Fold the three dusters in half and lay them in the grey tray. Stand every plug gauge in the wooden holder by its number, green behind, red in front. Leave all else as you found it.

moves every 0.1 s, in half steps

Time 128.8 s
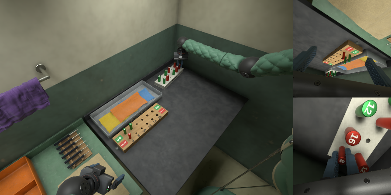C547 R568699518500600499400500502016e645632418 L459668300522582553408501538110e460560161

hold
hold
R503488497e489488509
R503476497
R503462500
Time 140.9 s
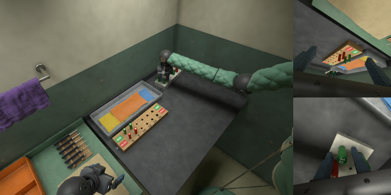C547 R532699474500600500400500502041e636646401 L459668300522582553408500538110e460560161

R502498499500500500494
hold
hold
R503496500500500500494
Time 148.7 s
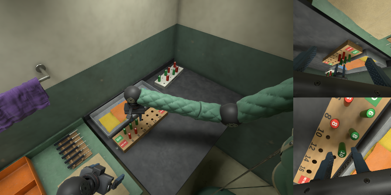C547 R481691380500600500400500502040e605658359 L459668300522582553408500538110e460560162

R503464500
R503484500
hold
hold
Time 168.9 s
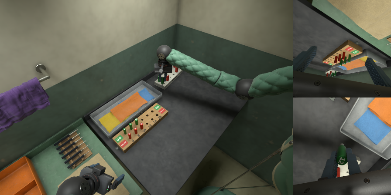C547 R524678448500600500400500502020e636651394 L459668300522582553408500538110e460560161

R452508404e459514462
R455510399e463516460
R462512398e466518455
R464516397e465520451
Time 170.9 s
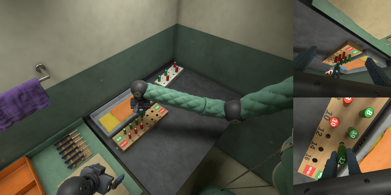C547 R489691389500600500400500502020e612659365 L459668300522582553408500538110e460560162

R504508499
R502506499
R503506500
R503506500
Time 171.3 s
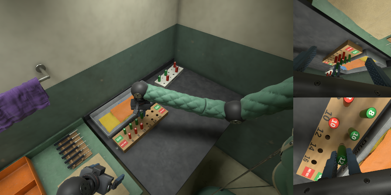C547 R489693388500600500400500502020e612659364 L459668300522582553408500538110e460560162

R503510500
R503514500
R504520499
R503520500
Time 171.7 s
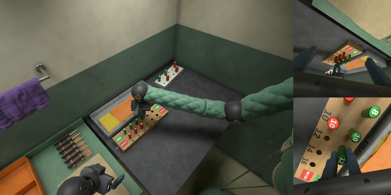C547 R489697388500600500400500502020e613660364 L459668300522582553408500538110e460560162

R503512500
hold
hold
R503498500500500500522
hold
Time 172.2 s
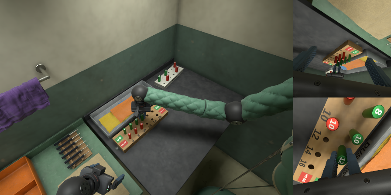C547 R489699388500600500400500502020e613660363 L459668300522582553408500538110e460560162

hold
hold
hold
hold
R503476500
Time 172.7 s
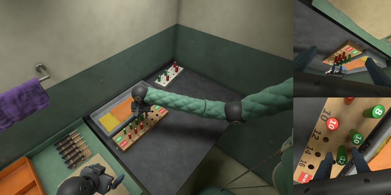C547 R489699388500600500400500502042e613660363 L459668300522582553408501538110e460560162

R503456500
R503442500
R503448500
R503466500
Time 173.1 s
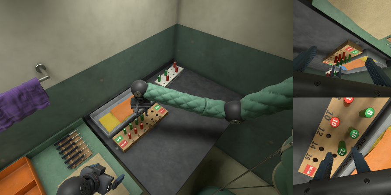C547 R490691389500600500400500502042e612659364 L459668300522582553408500538110e460560162

hold
hold
R502496499
hold
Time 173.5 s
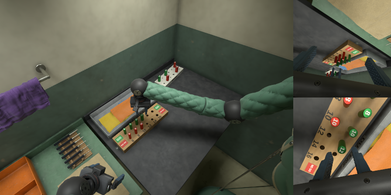C547 R489688388500600500400500502042e612659364 L459668300522582553408501538110e460560162

hold
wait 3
R521492537e504492526
R540488574e518490545
R552486597e526488554
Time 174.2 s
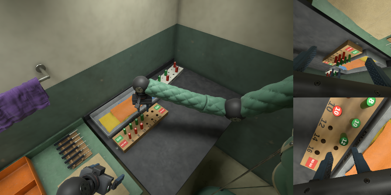C547 R493687395500600500400500502042e615658369 L459669300522582553408501538110e460560162

R550488594e523488549
R550488594e522486547
R549490590e521484545
R549490590
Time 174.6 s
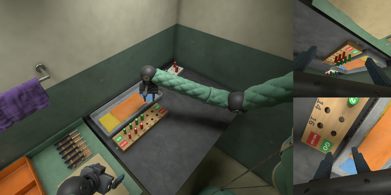C547 R501686412500600499400500502042e622657378 L459668300522582553408500538110e460560162

R549492590
R549492590
R547492589
R547492589
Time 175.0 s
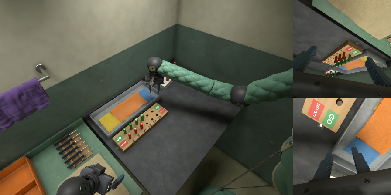C547 R511684431500600499400500502042e628654387 L459668300522582553408500538110e460560162

R548494586
R546496587
R546496584e514474544
R546496587e514472544
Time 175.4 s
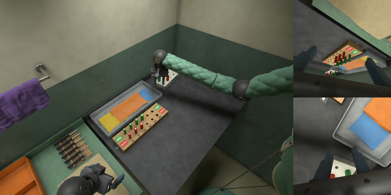C547 R521684451500600499400500502042e633650394 L459668300522582553408500538110e460560161

R547496589e511472543
R546498587e507472539
R548498586
R549496590
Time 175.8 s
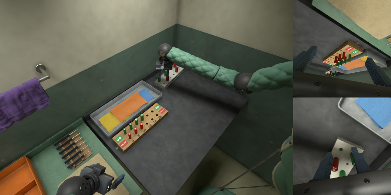C547 R530684469500600499400500502042e637645402 L459668300522582553408500538110e460560161

R552498597
R553500602
R556502605
R555502603
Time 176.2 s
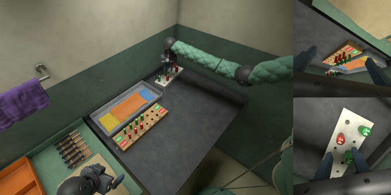C547 R540684490500600499400500502042e639638411 L459668300522582553408500538110e460560161

R555504600
R551502596
R550504592
R546506581
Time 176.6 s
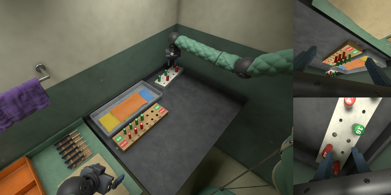C547 R550686510500600499400500502042e639631418 L459668300522582553408500538110e460560161

R543506577
R535508562
R527508550
R519510531
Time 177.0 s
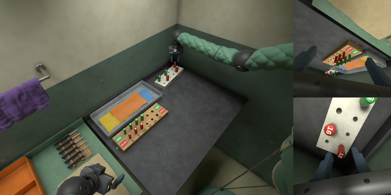C547 R558688524500600499400500502042e636623424 L459668300522582553408500538110e460560161

R512512516
R508522506
R504532502
R503542497
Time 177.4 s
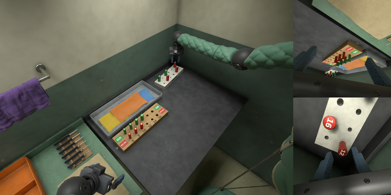C547 R559693526500600499400500502042e634622424 L459668300522582553408500538110e460560161

R500544497
R503530497
R504510499
hold
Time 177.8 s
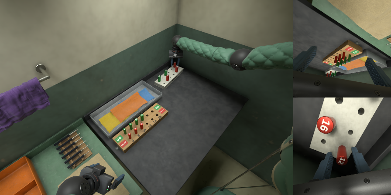C547 R559699526500600499400500502042e631622424 L459669300522582553408501538110e460560161

hold
R504496499500500500494
hold
R502498499
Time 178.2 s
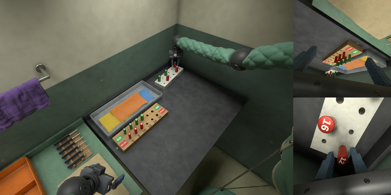C547 R559699526500600500400500502036e631622424 L459668300522582553408500538110e460560161

R502498499501500502494
hold
R504498499500500500494
hold
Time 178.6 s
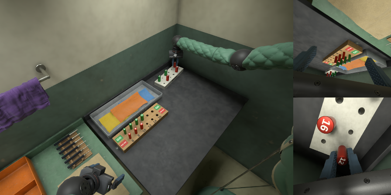C547 R559700526500600500400500502024e632622424 L459668300522582553408501538110e460560161

R503496497500500500494
hold
R504498499500500500494
hold
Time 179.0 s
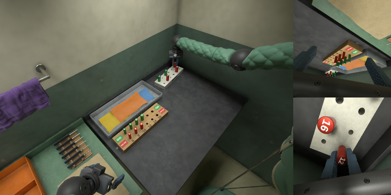C547 R559699526500600500400500502020e631622424 L459668300522582553408500538110e460560161

hold
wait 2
R503488497
R503476497
R503464500
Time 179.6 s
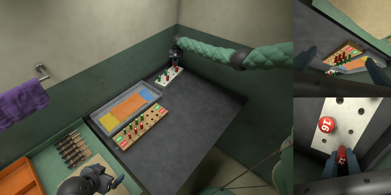C547 R559698526500600500400500502020e632622424 L459669300522582553408501538110e460560161

R503454500e495480512
R502440499
R503430497
R504428489
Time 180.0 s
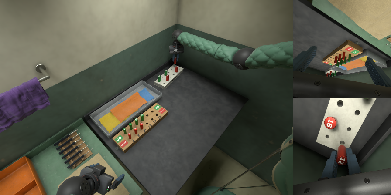C547 R559687526500600500400500502020e636622425 L459668300522582553408500538110e460560161

R503434476
R495446446
R489464420
R481484411498500501500
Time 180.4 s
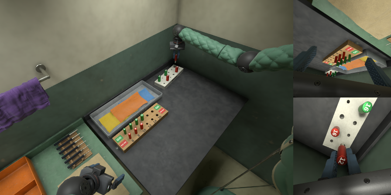C547 R557676516500600501400500502020e644627422 L459668300522582553408501538110e460560161

R472492416
R459500419
R451502418
R444502414e471522472
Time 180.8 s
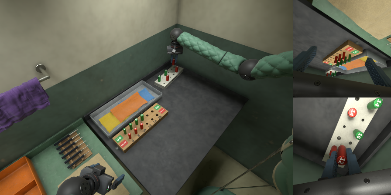C547 R549676499500600500400500502020e644635415 L459668300522582553408501538110e460560161

R447500414e469520474
R443500412e462520472
R440500412e455522470
R439502410e453520470
